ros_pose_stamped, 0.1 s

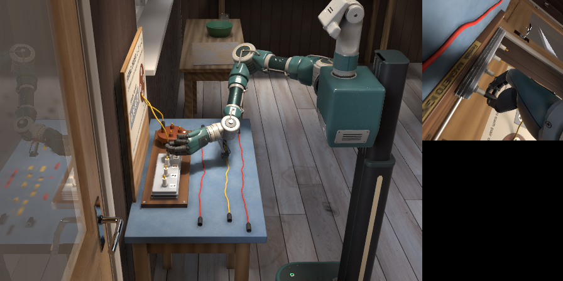R 617 -57 97, 95 -25 -16, 26 97 1, 8, tips 12 35 124, 24 57 125, 6 59 125, -10 43 56, -22 42 51. Base. Camera 489 1499 1001, -1 -87 -49, -100 1 0
pose: {position: {x: 0.6174, y: -0.0574, z: 0.0971}, orientation: {x: 0.102, y: 0.754, z: -0.082, w: 0.644}}
gripper: {position: 0.0082}
thumb: {thumb_x: 0.0122, thumb_y: 0.0346, thumb_z: 0.1244}
index: {index_x: 0.0244, index_y: 0.0571, index_z: 0.1254}
middle: {middle_x: 0.0057, middle_y: 0.0586, middle_z: 0.1250}
ring: {ring_x: -0.0099, ring_y: 0.0431, ring_z: 0.0559}
little: {little_x: -0.0219, little_y: 0.0418, little_z: 0.0508}
base: {forward: 0.0000, left: 0.0000, turn_left: 0.000}

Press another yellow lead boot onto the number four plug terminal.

pose: {position: {x: 0.6179, y: -0.0604, z: 0.0907}, orientation: {x: 0.102, y: 0.756, z: -0.085, w: 0.641}}
gripper: {position: 0.0003}
thumb: {thumb_x: 0.0182, thumb_y: 0.0627, thumb_z: 0.1124}
index: {index_x: 0.0212, index_y: 0.0433, index_z: 0.1201}
middle: {middle_x: 0.0052, middle_y: 0.0434, middle_z: 0.1171}
ring: {ring_x: -0.0101, ring_y: 0.0434, ring_z: 0.0559}
little: {little_x: -0.0212, little_y: 0.0410, little_z: 0.0515}
base: {forward: -0.0002, left: -0.0003, turn_left: -0.001}
